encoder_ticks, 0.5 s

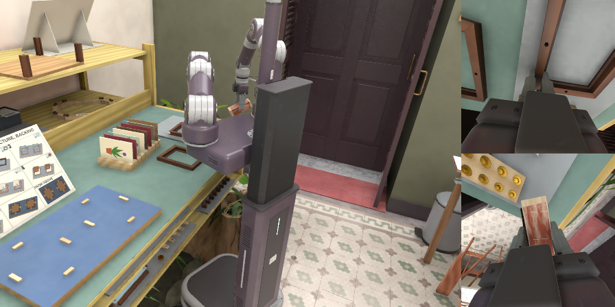R joints 30 4 50 87 0 38 -89, 373 -368 167, 1 -1 -100, 86 -50 1, 49. L joints -40 56 19 68 1 38 65, 432 -123 33, -1 0 -100, 44 -90 -1, 15. Torso joints 793. Base. Camera -789 947 786, 60 -65 -46, -71 -70 6
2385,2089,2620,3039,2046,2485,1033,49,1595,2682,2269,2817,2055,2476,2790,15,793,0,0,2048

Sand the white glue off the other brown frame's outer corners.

2384,2088,2620,3040,2046,2485,1034,41,1646,2554,2298,2927,2053,2469,2506,0,793,0,0,2048
